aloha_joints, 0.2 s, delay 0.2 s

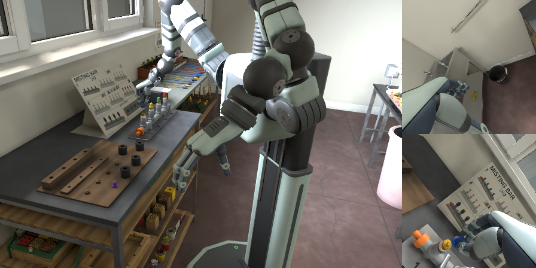R joints 150 26 -72 131 -39 21 -28, 276 -537 163, 3 -3 -100, 76 -64 4, 6, tips 12 28 104, 20 48 106, 5 45 105, -8 34 52. L joints 160 -14 -62 125 -56 -16 -18, 407 352 344, 0 0 -100, -100 0 0, 81, tips 13 10 103, 18 -89 104, 3 -89 105, -11 -90 102. Torso joints 709. Base. Camera 631 789 662, -40 -81 -43, -91 42 5
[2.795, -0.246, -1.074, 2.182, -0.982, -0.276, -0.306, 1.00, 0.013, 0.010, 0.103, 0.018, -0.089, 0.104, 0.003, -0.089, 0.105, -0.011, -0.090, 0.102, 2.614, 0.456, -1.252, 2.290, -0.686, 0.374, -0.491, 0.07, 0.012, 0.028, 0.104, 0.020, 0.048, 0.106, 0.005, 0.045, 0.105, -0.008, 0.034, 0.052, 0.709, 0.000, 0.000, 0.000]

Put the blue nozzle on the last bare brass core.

[2.795, -0.246, -1.074, 2.182, -0.982, -0.276, -0.306, 1.00, 0.013, 0.010, 0.103, 0.018, -0.089, 0.104, 0.003, -0.089, 0.105, -0.011, -0.090, 0.102, 2.591, 0.492, -1.225, 2.276, -0.681, 0.404, -0.496, 0.00, 0.015, 0.033, 0.103, 0.019, 0.042, 0.104, 0.005, 0.045, 0.104, -0.008, 0.035, 0.051, 0.709, 0.000, 0.000, 0.000]
